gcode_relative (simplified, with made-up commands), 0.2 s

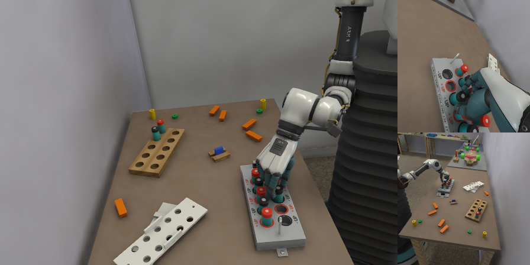R 488 -251 70, 0 -1 -100, 97 -26 0, 20, tips 15 23 124, 15 71 125, 7 44 68, -10 41 60, -22 41 54. Base. Camera 1097 -84 667, -70 -45 -55, -48 87 -10

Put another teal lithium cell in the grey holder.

G91 G1 X0.3 Y-0.1 Z7.4 A0.0 B0.0 C0.0 S20.7
M100 (middle) -1.0 0.0 3.9
M100 (ring) 0.1 -1.5 -0.1
M100 (little) 0.0 -1.2 0.9
